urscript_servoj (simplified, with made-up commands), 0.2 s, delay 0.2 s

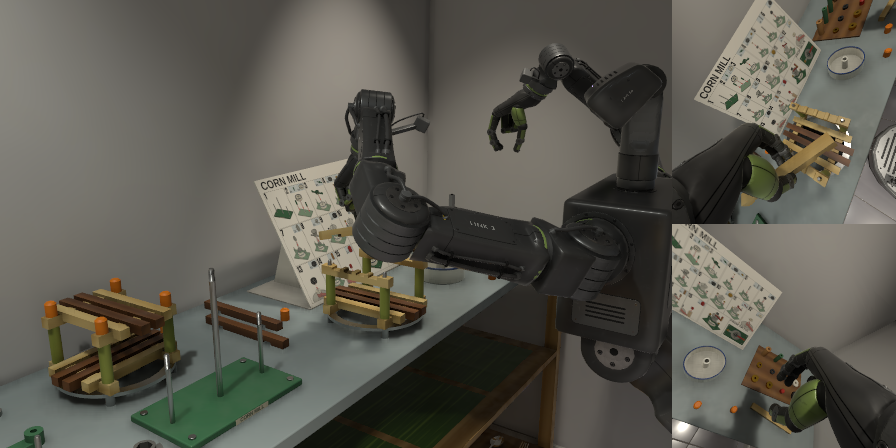R joints 136 64 -85 111 97 -104 52, 383 -292 305, -1 0 -100, 100 -10 -1, 33, tips 15 23 125, 24 70 125, 6 70 125, -10 41 66, -21 39 59. L joints 114 53 -80 101 103 -95 21, 430 220 220, -23 15 -96, -83 50 27, 14, tips 15 -32 124, 23 -61 125, 7 -61 126, -10 -42 56, -22 -42 51. Torso joints 260. Base. Camera -255 1211 545, 59 -76 -26, -79 -61 -2
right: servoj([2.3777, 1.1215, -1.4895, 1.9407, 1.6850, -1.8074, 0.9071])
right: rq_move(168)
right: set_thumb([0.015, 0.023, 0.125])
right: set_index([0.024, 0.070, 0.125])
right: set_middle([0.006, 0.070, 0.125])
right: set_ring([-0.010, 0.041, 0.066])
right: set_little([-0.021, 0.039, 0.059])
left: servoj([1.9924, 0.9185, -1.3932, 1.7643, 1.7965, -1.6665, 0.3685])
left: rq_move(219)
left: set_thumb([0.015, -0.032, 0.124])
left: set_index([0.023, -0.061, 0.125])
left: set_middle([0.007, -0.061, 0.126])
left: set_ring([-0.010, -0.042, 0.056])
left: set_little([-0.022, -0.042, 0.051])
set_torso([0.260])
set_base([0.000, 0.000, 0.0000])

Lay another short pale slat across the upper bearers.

right: set_thumb([0.015, 0.023, 0.124])
right: set_little([-0.021, 0.038, 0.059])
left: servoj([2.0008, 0.7480, -1.5333, 1.8403, 1.7395, -1.6774, 1.0359])
left: rq_move(254)
left: set_thumb([0.016, -0.043, 0.122])
left: set_index([0.023, -0.056, 0.124])
left: set_middle([0.006, -0.055, 0.124])
left: set_ring([-0.011, -0.042, 0.056])
left: set_little([-0.021, -0.042, 0.051])
set_base([0.000, 0.000, 0.0001])
